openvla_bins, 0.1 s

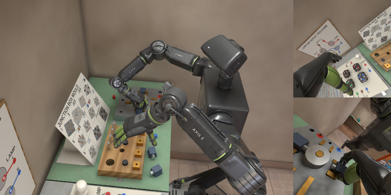R -40 57 1659, 11 78 62, 99 -3 -13, 28, tips 14 25 124, 24 68 125, 6 68 126, -10 43 56, -22 42 51. L -34 142 934, -3 77 64, 99 8 -6, 96, tips 15 12 123, 21 -106 124, 4 -106 125, -13 -107 122, -28 -104 102. Base. Camera 1173, 3 -77 -63

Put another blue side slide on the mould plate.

129 125 131 128 128 128 36 128 128 128 128 128 128 128 128 128 128 128 128 128 128 128 128 128 128 128 128 128 255 128 128 128 128 128 128 128 128 128 128 128 128 128 128 128 128 128 128
